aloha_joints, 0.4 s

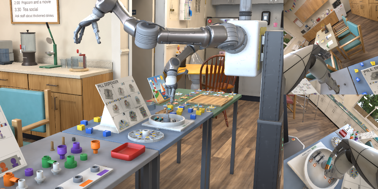R joints 72 49 -98 99 -65 34 119, 473 -53 145, 1 -2 -100, -22 98 -2, 30, tips 13 17 134, 16 78 135, 7 49 68, -11 46 61. L joints 73 59 -41 84 59 -89 43, 779 378 510, 0 0 -100, -98 -17 0, 104, tips 9 10 133, 25 -112 135, 6 -113 135, -11 -113 131. Torso joints 823. Base. Camera -313 1921 600, 44 -88 -20, -89 -45 0
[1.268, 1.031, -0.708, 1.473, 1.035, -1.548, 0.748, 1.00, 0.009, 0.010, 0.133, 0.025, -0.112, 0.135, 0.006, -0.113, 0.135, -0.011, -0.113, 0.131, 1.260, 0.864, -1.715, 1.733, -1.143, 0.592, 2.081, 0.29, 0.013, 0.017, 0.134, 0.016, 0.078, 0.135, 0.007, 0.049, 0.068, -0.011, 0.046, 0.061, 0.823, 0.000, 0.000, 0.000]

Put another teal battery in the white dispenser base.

[1.270, 1.029, -0.709, 1.473, 1.033, -1.549, 0.749, 1.00, 0.009, 0.010, 0.133, 0.025, -0.112, 0.135, 0.006, -0.113, 0.135, -0.011, -0.113, 0.131, 1.424, 0.731, -1.961, 1.798, -1.478, 0.240, 2.748, 0.14, 0.014, 0.035, 0.131, 0.018, 0.062, 0.132, 0.007, 0.049, 0.068, -0.011, 0.045, 0.061, 0.823, 0.000, 0.000, 0.000]
